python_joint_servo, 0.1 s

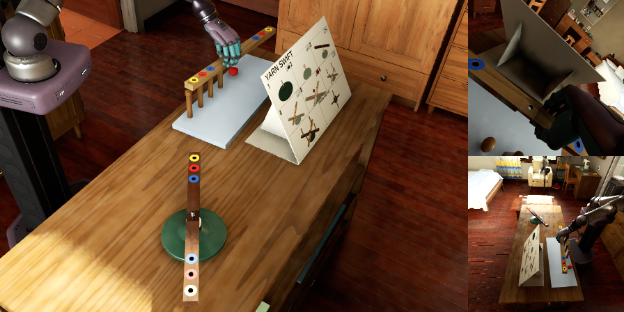R joints -81 59 -68 91 42 35 25, 551 296 187, 0 0 -100, 97 -23 0, 26, tips 17 26 124, 20 67 126, 4 66 126, -12 65 122, -28 62 109. Torso joints 697. Camera 929 -912 979, -20 69 -69, 96 29 2
arm.servo_j([-1.420, 1.035, -1.191, 1.597, 0.733, 0.619, 0.437])
arm.gripper.move(0.026)
arm.move_thumb(0.017, 0.026, 0.124)
arm.move_index(0.020, 0.067, 0.126)
arm.move_middle(0.004, 0.066, 0.126)
arm.move_ring(-0.012, 0.065, 0.122)
arm.move_little(-0.028, 0.062, 0.109)
torso.move(0.697)

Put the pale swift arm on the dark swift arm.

arm.servo_j([-1.443, 0.948, -1.300, 1.581, 0.673, 0.730, 0.435])
arm.gripper.move(0.011)
arm.move_thumb(0.015, 0.054, 0.114)
arm.move_index(0.020, 0.050, 0.120)
arm.move_middle(0.005, 0.058, 0.123)
arm.move_ring(-0.012, 0.062, 0.121)
